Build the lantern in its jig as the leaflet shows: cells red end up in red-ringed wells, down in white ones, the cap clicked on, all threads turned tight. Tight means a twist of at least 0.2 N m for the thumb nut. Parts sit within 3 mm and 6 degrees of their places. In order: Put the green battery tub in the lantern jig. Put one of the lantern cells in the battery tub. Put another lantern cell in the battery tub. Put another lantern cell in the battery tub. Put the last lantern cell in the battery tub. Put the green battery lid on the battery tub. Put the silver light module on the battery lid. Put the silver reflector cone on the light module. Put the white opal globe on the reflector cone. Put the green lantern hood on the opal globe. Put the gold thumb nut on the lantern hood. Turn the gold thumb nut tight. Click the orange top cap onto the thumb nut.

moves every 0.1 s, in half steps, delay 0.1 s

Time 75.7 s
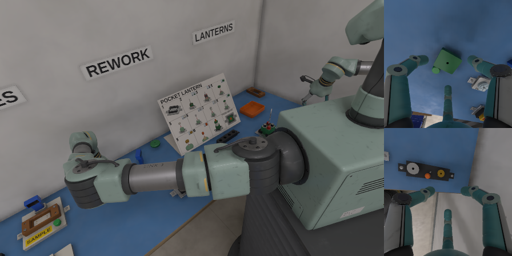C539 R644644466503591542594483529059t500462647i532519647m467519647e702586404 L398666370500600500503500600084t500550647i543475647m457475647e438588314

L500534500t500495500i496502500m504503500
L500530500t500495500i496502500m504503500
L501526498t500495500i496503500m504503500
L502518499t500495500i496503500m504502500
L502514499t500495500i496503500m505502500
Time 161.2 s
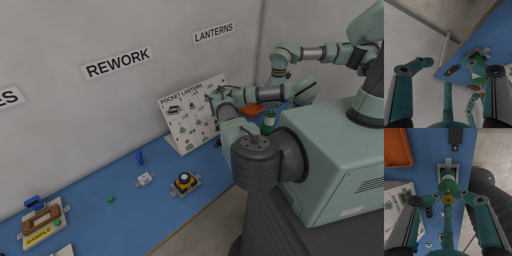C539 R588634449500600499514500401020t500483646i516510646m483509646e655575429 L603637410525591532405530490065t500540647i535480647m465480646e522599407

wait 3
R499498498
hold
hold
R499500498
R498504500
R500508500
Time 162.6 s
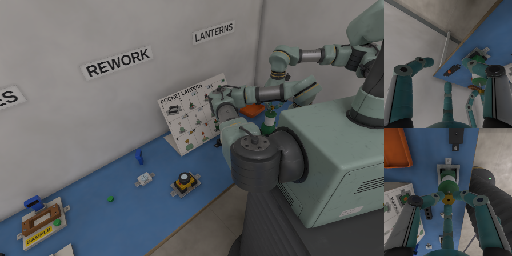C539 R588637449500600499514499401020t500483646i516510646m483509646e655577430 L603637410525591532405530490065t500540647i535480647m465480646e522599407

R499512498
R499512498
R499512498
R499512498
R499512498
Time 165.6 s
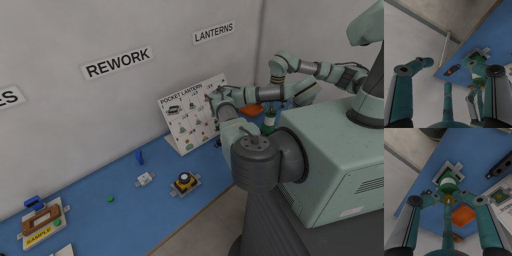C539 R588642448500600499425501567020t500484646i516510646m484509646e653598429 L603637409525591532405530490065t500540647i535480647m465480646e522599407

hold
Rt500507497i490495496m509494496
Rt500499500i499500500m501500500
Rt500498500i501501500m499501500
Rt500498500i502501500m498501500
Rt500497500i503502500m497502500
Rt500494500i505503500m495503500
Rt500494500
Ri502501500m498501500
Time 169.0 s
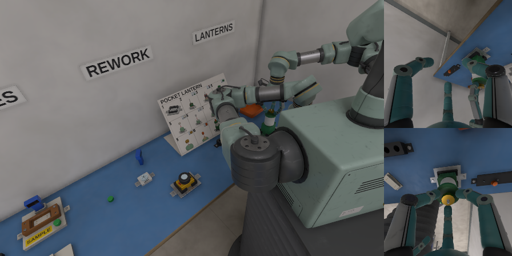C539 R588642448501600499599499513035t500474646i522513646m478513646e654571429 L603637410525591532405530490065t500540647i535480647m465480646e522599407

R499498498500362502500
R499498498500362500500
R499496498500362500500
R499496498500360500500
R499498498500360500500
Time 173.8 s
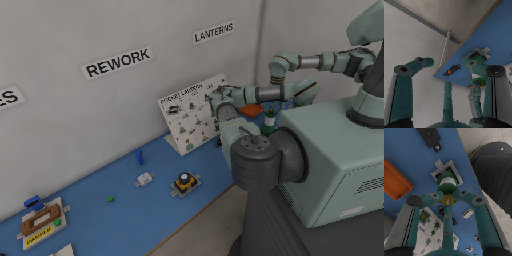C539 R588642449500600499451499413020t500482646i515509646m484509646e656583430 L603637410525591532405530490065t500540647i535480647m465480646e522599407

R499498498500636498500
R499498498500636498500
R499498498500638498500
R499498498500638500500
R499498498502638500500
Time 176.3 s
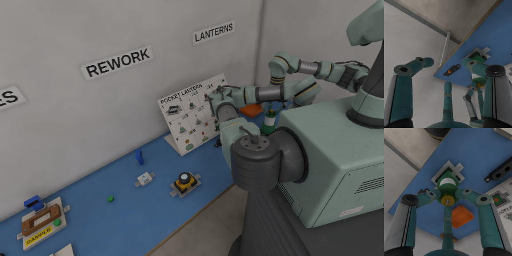C539 R588643448500600500419500558035t500475647i522513646m478513646e654596429 L603637410525591532405530490065t500540647i535480647m465480646e522599407

R498496500500374500500
R499496498500366500500
R499496498500364500500
R499496498500364500500
R499498498500364500500e502474500
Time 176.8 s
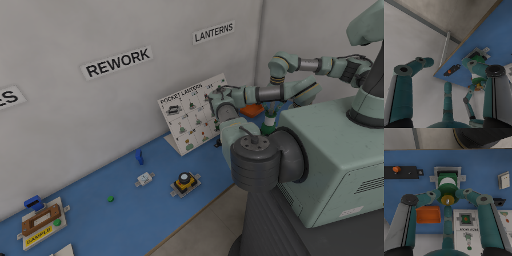C539 R588642449500600500403500477035t500475647i522513646m478513646e655589430 L603637410525591532405530490065t500540647i535480647m465480646e522599407

R499498498500364500500
R499496498500362502500
R499496498500362500500
R499496498500362500500
R499496498500364500500
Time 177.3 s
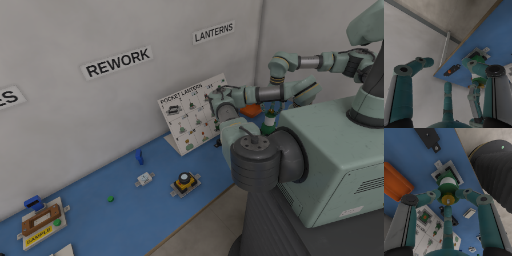C539 R588642449500600499466500406035t500475647i522513646m478513646e655583430 L603637410525591532405530490065t500540647i535480647m465480646e522599407

R499496498500364502500
R499496498500364502500
R499498496500364500500
R499496496500364500500
R499496496500362500500
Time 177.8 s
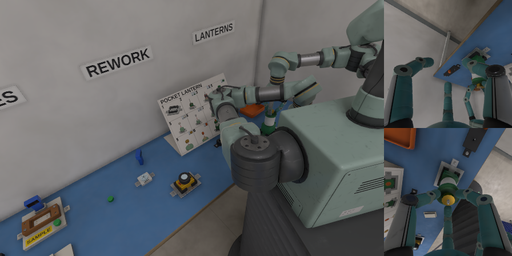C539 R588642449500600499559500420035t500475647i522513646m478513646e655576430 L603637410525591532405530490065t500540647i535480647m465480646e522599407

R499496498500362502500
R499498498500362502500
R499498498500364500500
R499496498500364500500
R499496498500364500500
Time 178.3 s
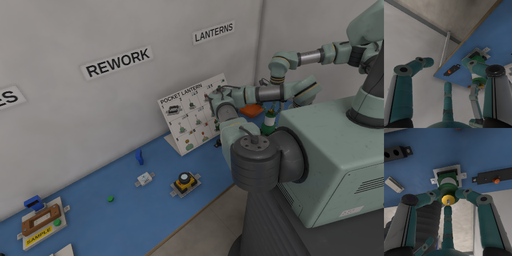C539 R588642448500600499600500506035t500475647i522513646m478513646e654571429 L603637410525591532405530490065t500540647i535480647m465480646e522599407

R499496498500364500500
R499496498500362502500
R499496498500362502500
R500496498500362500500
R500498498500364500500
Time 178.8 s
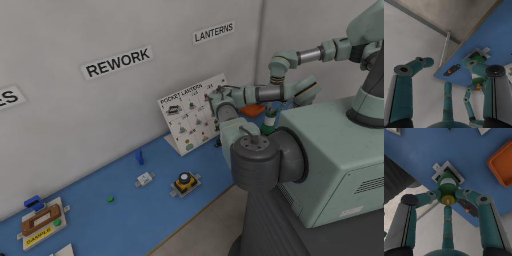C539 R588642448500600499541501591035t500475647i522513646m478513646e653566429 L603637410525591532405530490065t500540647i535480647m465480646e522599407

R499496498500364500500
R499498498500364500500
R499496498500386500500
R499498498500428500500
hold
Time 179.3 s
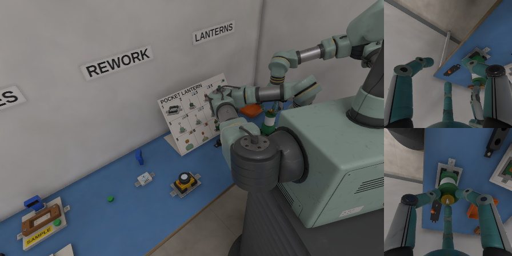C539 R588642449500600500458500591035t500475647i522513646m478513646e652563428 L603637410525591532405530490065t500540647i535480647m465480646e522599407

hold
hold
hold
R499496496t500504500i497498500m503498500
Rt500505500i496498500m504498500
Rt500505500i496498500
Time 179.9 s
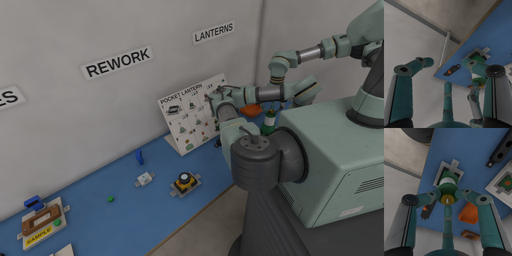C539 R588642449500600500445501584032t500476647i521512646m479512646e652563428 L603637410525591532405530490065t500540647i535480647m465480646e522599407

Rt500505500i496497500m504498500
Rt500505500i496497500m504498500
Rt500500499i496497500m504498500
Rt500502499i499499499m501500499
Rt500508497i492496496m507496496
Rt500514494i486492492m514492492
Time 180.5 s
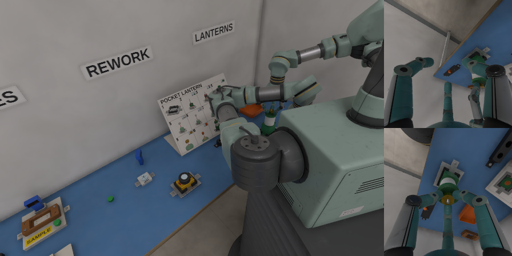C539 R588642448500600500445500584023t500480647i517509647m483510647e652563428 L603637409525591532405530490065t500540647i535480647m465480646e522599407

Rt500517492i481489489m518489489
R499498496500506500500t500515493m518489490
R499498496500544500500
R499496498500586500500
R499496498500618500500i482491490
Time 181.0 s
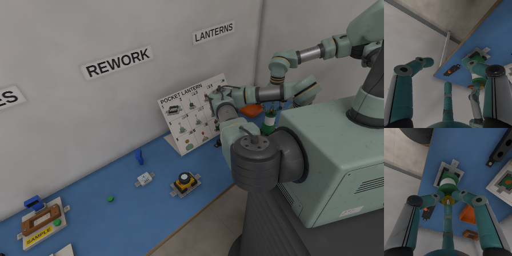C539 R588642448500600499451501587019t500483646i515508646m484510646e652563428 L603637410525591532405530490065t500540647i535480647m465480646e522599407

R499496498500632498500
R499496498500636498500e501522504
R499496498500638498500
R499498498502638499500
R500496498502638499500
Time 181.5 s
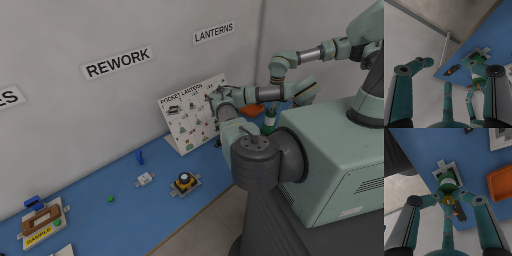C539 R588642448500600499538501592019t500483646i516508646m484510646e653567429 L603637410525591532405530490065t500540647i535480647m465480646e522599407

R501498496502636500500i481492490m517488490
R499498496500636500500
R499498496500638500500
R499498498500638500500
R499498498500638498500
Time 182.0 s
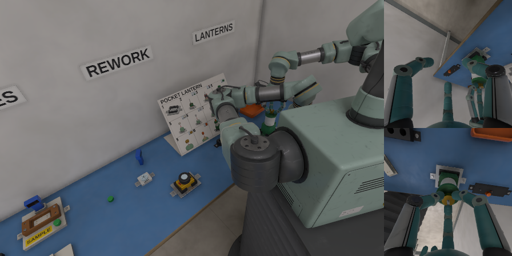C539 R588642448500600499598500519019t500483646i515508646m484510646e654571429 L603637410525591532405530490065t500540647i535480647m465480646e522599407

R499498496500636498500
R499498496500636498500
R499498496500636500500e503536503
R499498498500638500500
R499498498500638500500i481493490m517487490
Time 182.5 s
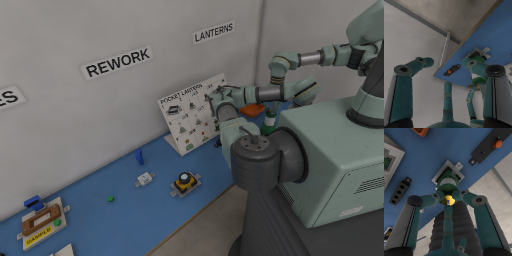C539 R588642448500600500570500429019t500483646i515508646m484510646e655575429 L603637410525591532405530490065t500540647i535480647m465480646e522599407

R499498498500638498500
R499498496500638498500
R499498496500636498500
R497498495500636500500
R499498498500636500500
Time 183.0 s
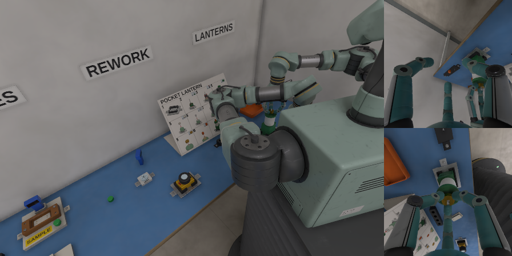C539 R588642448500600500478500402019t500483646i515509646m483509646e656582430 L603637410525591532405530490065t500540647i535480647m465480646e522599407

R499498498500638500500
R499498498500638498500
R497498497500638498500
R497498497500636498500
R497498497500636500500m518489489
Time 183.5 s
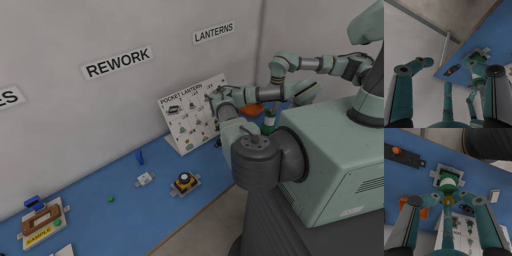C539 R588642448500600500406500465019t500483646i515509646m483509646e655588430 L603637410525591532405530490065t500540647i535480647m465480646e522599407

R499498498500636500500
R499498498500630500500
R499498498500594500500
hold
R499498498500518500500
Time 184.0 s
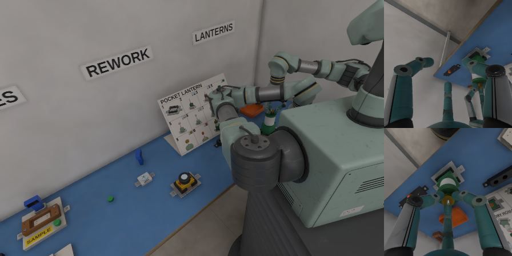C539 R588642448500600499415500553019t500483646i515509646m483509646e654595429 L603637410525591532405530490065t500540647i535480647m465480646e522599407

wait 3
Rt500507497i491495496m510494496
Rt500500501i499500500m501500500
Rt500499500i501501500m499501500
Rt500498500i502502500m498501500
Rt500497499i503502499m497502499
Rt500494500i505503500m495503500
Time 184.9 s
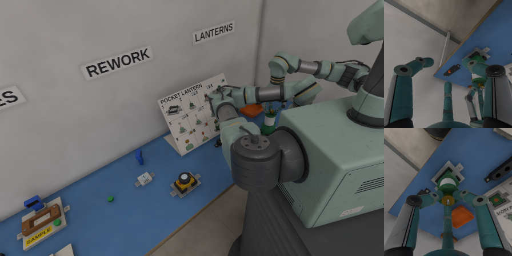C539 R588642448500600499420500560024t500480647i517510646m481511646e654596429 L603637409525591532405530490065t500540647i535480647m465480646e522599407

Rt500494499m496502500
Rt500496500m498501501
hold
hold
R499498498500476500500i501500500
R499498498500434500500
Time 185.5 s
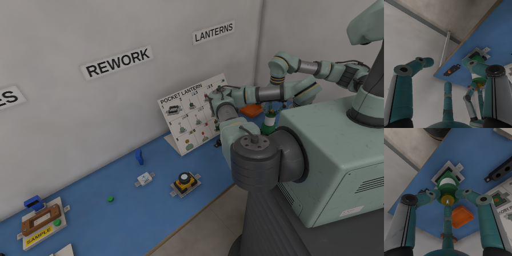C539 R588642448500600499420500560035t500474646i521513646m477513647e654596429 L603637410525591532405530490065t500540647i535480647m465480646e522599407

R499496498500396500500
R499496496500374500500
R499496496500366500500
R499496498500364500500
R499496498500364500500
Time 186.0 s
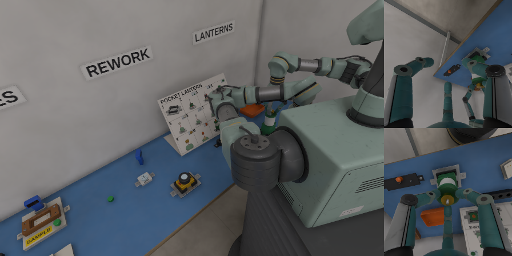C539 R588642448500600499400500497035t500474646i522513646m478513647e655590430 L603637410525591532405530490065t500540647i535480647m465480646e522599407

R500496498500364502500
R500498498500364502500e498478501
R499496498500362502500
R499498498502362500500
R499496498500364500500
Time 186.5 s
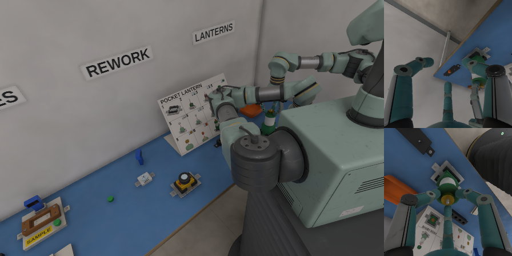C539 R588642448500600499448499415035t500474646i522513646m478513647e656584430 L603637410525591532405530490065t500540647i535480647m465480646e522599407

R499496498500364500500
R499496498500364500500
R499496498500362502500
R499498498500362502500
R499496498500364502500
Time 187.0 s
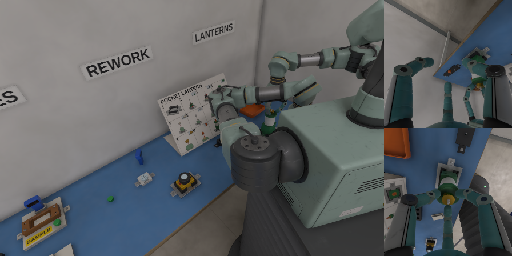C539 R588642448500600499543499410035t500474646i522513646m478513647e655577430 L603637410525591532405530490065t500540647i535480647m465480646e522599407

R499498498500364500500
R499496498500364500500
R499496498500362500500
R499496498500364500500
R499496498500364502500
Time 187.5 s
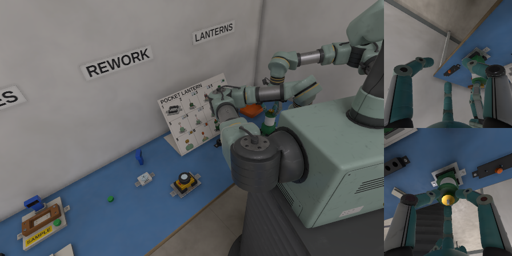C539 R588642449500600499599500486035t500474646i522513646m478513647e654572429 L603637410525591532405530490065t500540647i535480647m465480646e522599407

R499496498500364502500
R500498498500362502500
R499498498500362500500
R499496498500362500500
R499496498500364500500
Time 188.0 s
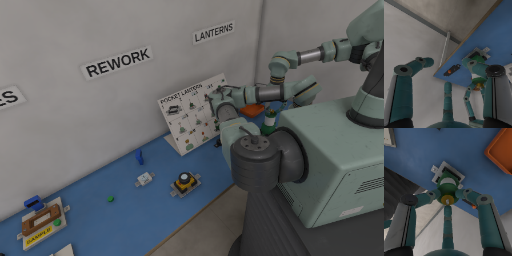C539 R588642449500600499566500575035t500474646i522513646m478513647e654568429 L603637410525591532405530490065t500540647i535480647m465480646e522599407

R499496498500364500500
R499496498500364500500
R499498498500362500500
R499498498500386502500
R499498498500428500500
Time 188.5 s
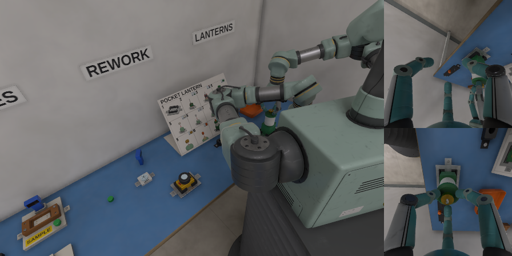C539 R588642449500600500474500597035t500474646i522513646m478513647e652564428 L603637410525591532405530490065t500540647i535480647m465480646e522599407

hold
hold
hold
hold
R499496496t500504500i497498500m504498500
R501496494500508500500t500505500i496498500m505498500
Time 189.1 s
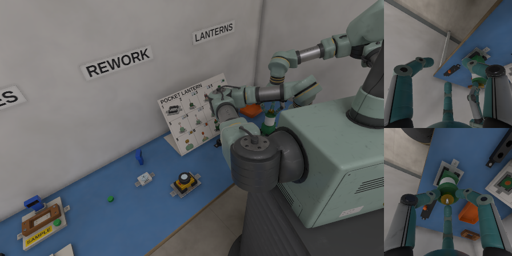C539 R588642449500600500445500584035t500474646i522513646m478513647e652563428 L603637410525591532405530490065t500540647i535480647m465480646e522599407

R501496494500544500500t500505500i496498500m505497500
R499498496500586500500t500505500i496498500m505497500
R499498498500618500500t500505500i496498500m505497500
R499498498500632500500t500505500i496497500m501499499
R499498498500636500500t500504498i495497498m506496497
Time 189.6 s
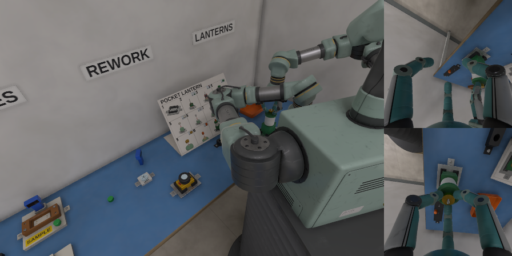C539 R588642448500600499481501598023t500481647i518510647m483510647e653564428 L603637410525591532405530490065t500540647i535480647m465480646e522599407

R499498498500638498500t500513494i483491491m517489490
R499498498500638498500t500521488i473487482m527483481
R499496498500638498500t500523486i470485479m530481478e501524504
R499496498502636500500i471487480
R499496498502636500500t500522487
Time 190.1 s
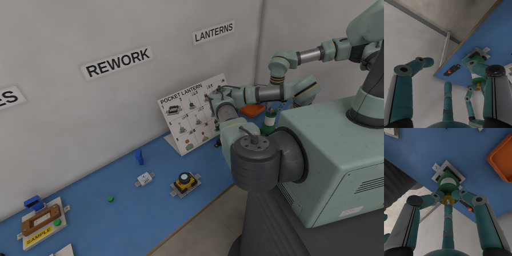C539 R588642448500600499571500570019t500483646i516507646m485510646e653568429 L603637410525591532405530490065t500540647i535480647m465480646e522599407

R499496498502636499500m529481478
R499496496500638498500t500521488i471488480
R499496496500638498500
R499496498500638500500
R499496498500638500500
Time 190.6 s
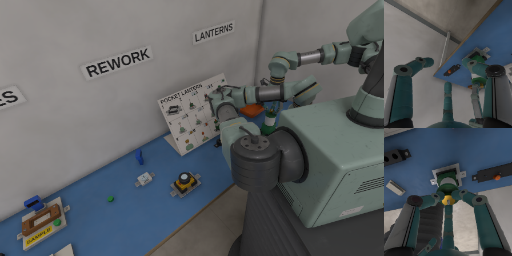C539 R588642448500600499598499479019t500484645i516507646m485510646e655572429 L603637410525591532405530490065t500540647i535480647m465480646e522599407

R499496498502636500500i470489480m528480478
R499496498500636498500
R499496496500636498500
R499496496500638498500
R499496496500634498500
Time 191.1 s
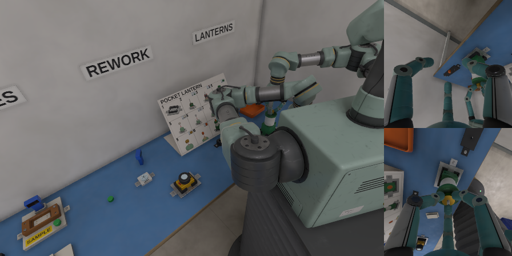C539 R588642448500600499537499407019t500484645i515508646m484509646e655577430 L603637410525591532405530490065t500540647i535480647m465480646e522599407

R499496498500608498500
R499496498500580500500e498526501
R499496498502558500500t500519489i473491483m526482481
R499498496500548500500t500514493i478494488m521485487
R499496498500546498500
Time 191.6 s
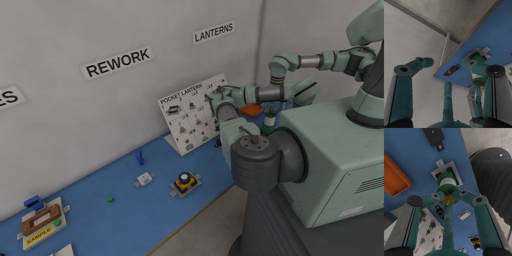C539 R588642448500600499464499407019t500484645i515509646m484509646e656582430 L603637410525591532405530490065t500540647i535480647m465480646e522599407

R499496498500544498500m522485486
R499498498500544498500m523485485
R499498498500544500500
R499498496500546500500
R499498498500546500500
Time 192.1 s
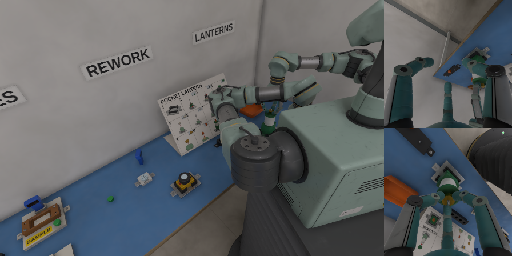C539 R588642448500600500436500423019t500483646i514510646m483509647e656584430 L603637410525591532405530490065t500540647i535480647m465480646e522599407

R499498498500546500500
R499498498500550500500
R499498496500574498500i480492488m524486485
R499498498500602498500
R497498495500624498500
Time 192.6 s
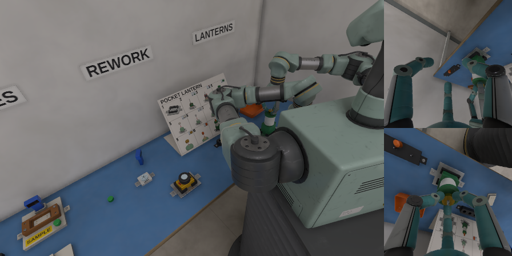C539 R588642449500600500412500452019t500483646i514510646m483509647e656587430 L603637410525591532405530490065t500540647i535480647m465480646e522599407

R497498497500634500500
R499498498500636500500
R499498498500630500500t500517491i477491486m527485482
R499498498500594498500t499514493i479493489m524486485
hold
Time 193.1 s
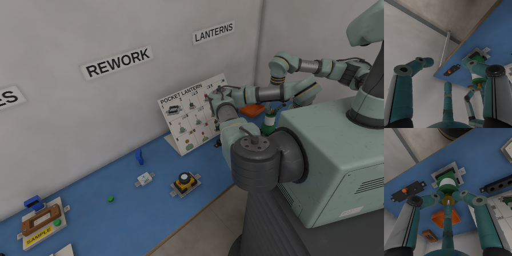C539 R588642448500600500409500541019t500483646i515509646m483509647e655594429 L603637410525591532405530490065t500540647i535480647m465480646e522599407

R499498498500518500500i479493488
hold
hold
hold
Rt500507497i489496495m513493494
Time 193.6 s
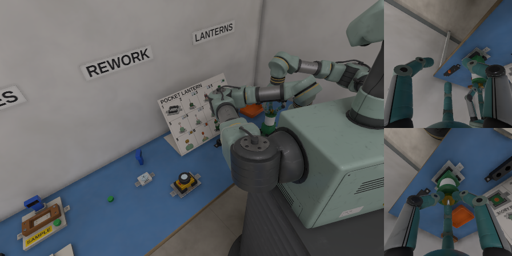C539 R588642448500600500420500560020t500483646i515509646m484509647e655595429 L603637410525591532405530490065t500540647i535480647m465480646e522599407

Rt500499500i499500500m501500500
Rt500499500i501501500m499501500
R499498498t500498500i502502500m498501500
Rt500497500i503502500m497502500
Rt500495500i504503500m496503500
Rt500494500m495503500
Rt500496500
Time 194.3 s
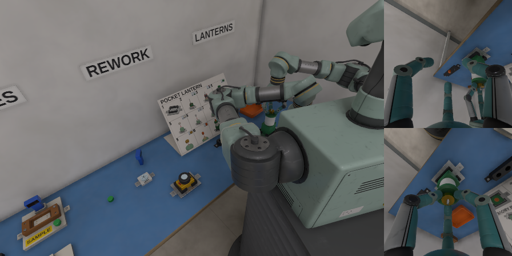C539 R588642448500600500420500560029t500478646i520512646m480511647e655595429 L603637410525591532405530490065t500540647i535480647m465480646e522599407

Ri501500500m496502500
Ri501500500m499501500
R499496498500476500500m501500500
R499496498500434500500
R499496498500396500500m501499500
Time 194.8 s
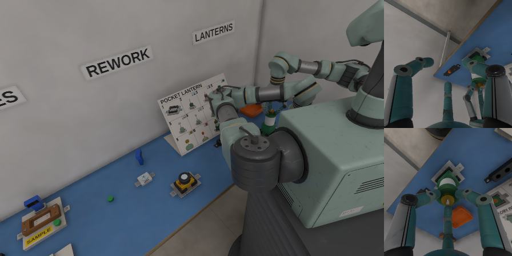C539 R588642448500600500416500555035t500475646i521513646m477513647e655595429 L603637410525591532405530490065t500540647i535480647m465480646e522599407

R499496498500374500500
R499496498500366500500
R499496498500364500500
R499496498500362500500
R499496498500362500500
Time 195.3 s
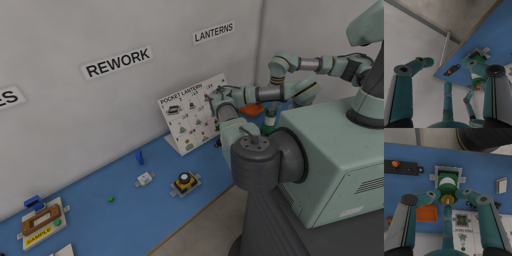C539 R588642448500600500405500468035t500475646i522513646m478513647e655588430 L603637410525591532405530490065t500540647i535480647m465480646e522599407

R500496498500364500500
R501498496500364500500
R499498496500364500500
R499498498500364500500
R499496498500364500500
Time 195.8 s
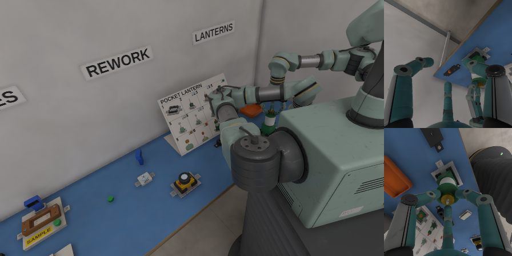C539 R588642448500600500475500403035t500475646i522513646m478513647e656581430 L603637410525591532405530490065t500540647i535480647m465480646e522599407

R499496498500362502500
R499496498500362502500
R499496498500362500500
R499496498500364500500
R499496498500364500500
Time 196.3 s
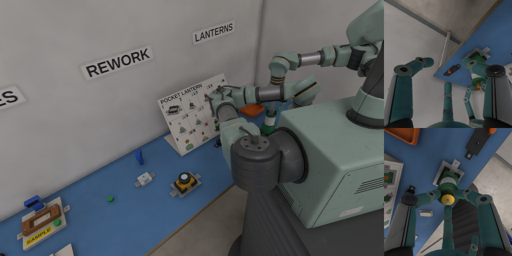C539 R588642448500600500567500426035t500475646i522513646m478513647e655575429 L603637410525591532405530490065t500540647i535480647m465480646e522599407

R499496498500364500500
R499496498500364500500
R499498496500362500500
R499496496500362502500
R499498498500362500500
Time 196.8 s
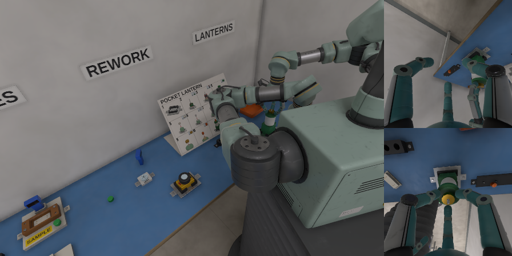C539 R588642448500600500597500525035t500475646i522513646m478513647e654569429 L603637410525591532405530490065t500540647i535480647m465480646e522599407

R499496498500364500500
R499496498500364500500
R499496498500364500500
R499496498500362500500
R499498498500362500500
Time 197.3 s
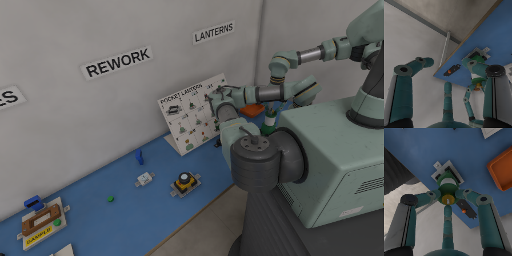C539 R588642448500600500542500591035t500475646i522513646m478513647e653566428 L603637410525591532405530490065t500540647i535480647m465480646e522599407

R499498498500362500500
R499498498498364500500
R499496498500388500500
R499496498500430500500
R499496496500468500500
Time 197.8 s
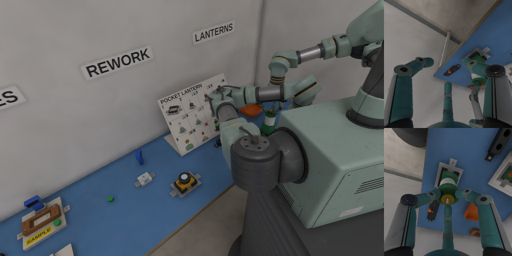C539 R588642449500600500452500588035t500475646i522513646m478513647e652563428 L603637410525591532405530490065t500540647i535480647m465480646e522599407

hold
hold
R499498498
Rt500503500i497498500m504498500
Rt500504500i496498500
Rt500504500i496498500m504498500
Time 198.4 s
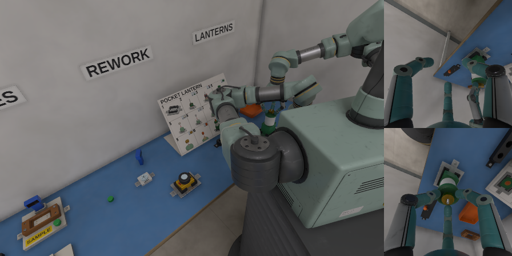C539 R588642448500600500445500584034t500475646i521513646m478512647e652562428 L603637410525591532405530490065t500540647i535480647m465480646e522599407

Rt500504500i496497500m504497500
Rt500504500i496497500m504497500
Rt500504500i496497500m502499500
Rt500501500i499499499m502499499
Rt500509496i488493493m513492493
